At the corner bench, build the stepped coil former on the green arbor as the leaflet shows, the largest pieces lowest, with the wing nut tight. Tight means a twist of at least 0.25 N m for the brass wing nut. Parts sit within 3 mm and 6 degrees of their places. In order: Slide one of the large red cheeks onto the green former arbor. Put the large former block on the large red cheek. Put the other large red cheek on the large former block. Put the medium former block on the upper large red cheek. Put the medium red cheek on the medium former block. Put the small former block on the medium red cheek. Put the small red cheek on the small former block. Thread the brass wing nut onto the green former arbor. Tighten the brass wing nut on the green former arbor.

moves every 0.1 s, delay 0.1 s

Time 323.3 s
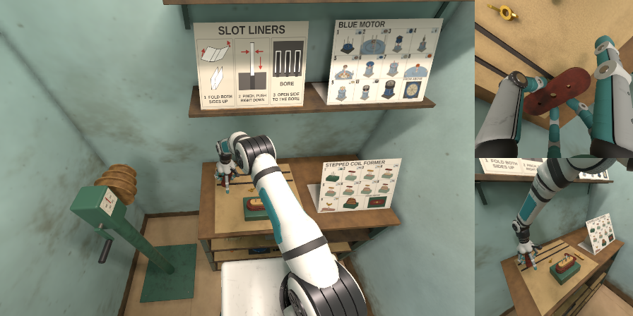C549 R487727413499600500405499531048t500468646i596469642m517526646r482526646l405469642e514596341

R538469467499526500500i495502503l503501502
R538469467499526499500
R539469467499527499500i498501501m494485494r507484493l502501501
R539470466499527500500
R540474466499527500500i499500500
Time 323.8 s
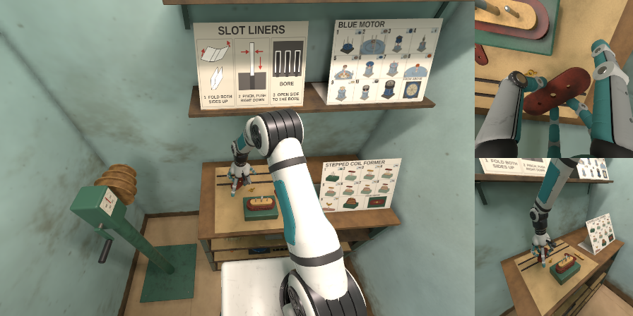C549 R505712397500600500428499569048t500468646i592470644m517526646r482526646l408470644e522575334

R542481465500527499500
R541488465500526499500i498500500r506484493l501500500
R537495467499526500500i498501501
R531502473499527500500l502500501
R524506480499527500500
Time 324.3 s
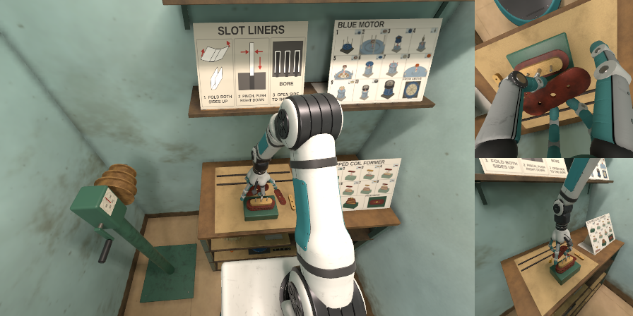C549 R525705380500600501470499595048t500468646i590471645m517526646r482526646l410471645e533559323

R516506487500520500500
R507503493500510500500
R502500498
hold
hold
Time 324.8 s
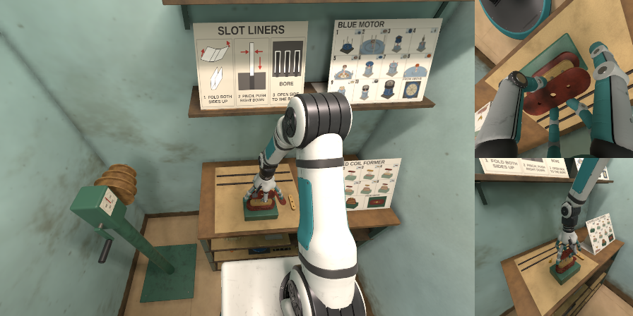C549 R530708375500600500494500600048t500468646i589471645m517526646r482526646l411471646e537558323

R501499499500499499500
R501500498
R501501497
R501502497500499500500m495485494r506483493
R502503498
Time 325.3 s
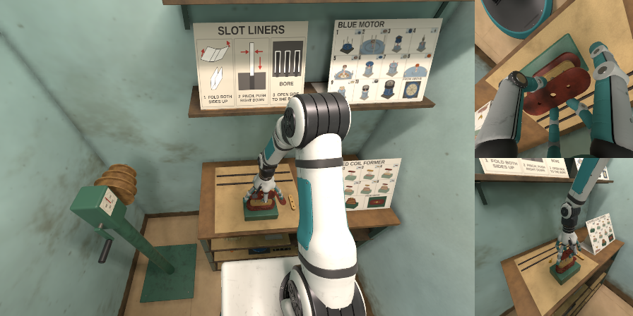C549 R530709375501600500492500600048t500468646i589471645m517526646r482526646l411471646e536558323

R501504499
R501504499
R501504499
R501504499
R501504499
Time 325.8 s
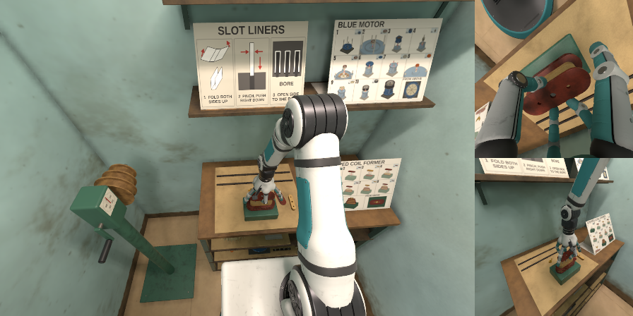C549 R530711375501600500492500600048t500468646i589471645m517526646r482526646l411471646e536559324

R501504499
R501504499
R501505499
R501505499
R501504499m496484494r505483493
